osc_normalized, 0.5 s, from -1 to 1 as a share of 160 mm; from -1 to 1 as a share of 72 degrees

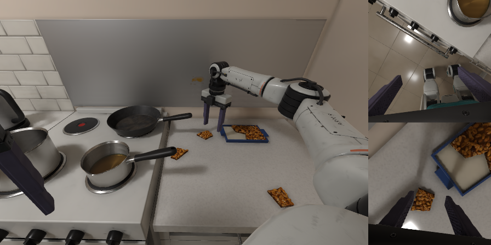R 516 -539 58, 0 0 -100, -100 -5 0, 71. L 361 95 228, 0 0 -100, 0 -100 0, 128. Base. Head -39 32. Camera 140 -56 442, 66 -54 -53, -63 -78 0

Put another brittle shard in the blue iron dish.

[0.053, 0.106, -0.049, -0.002, -0.001, -0.095, -0.11, 0.000, 0.000, 0.000, 0.000, 0.000, 0.000, -1.00, 0.000, 0.000, 0.000, 0.000, 0.000]
